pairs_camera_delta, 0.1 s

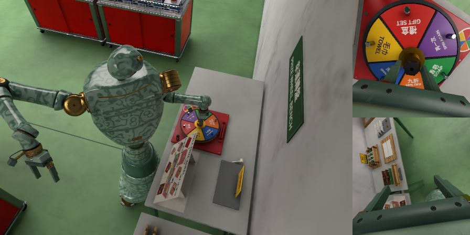R -552 254 1033, 19 90 39, -89 -1 45, 110. L 174 19 1719, -2 58 81, 8 -81 58, 50. Base. Camera 1501, 2 -59 -81

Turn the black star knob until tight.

R: position x=+0 y=+0 z=+0 | L: position x=+0 y=+0 z=+0 rotation rx=+0.6 ry=-17.3 rz=-24.5 | base forward=+0 left=+0 turn_left=+0.0
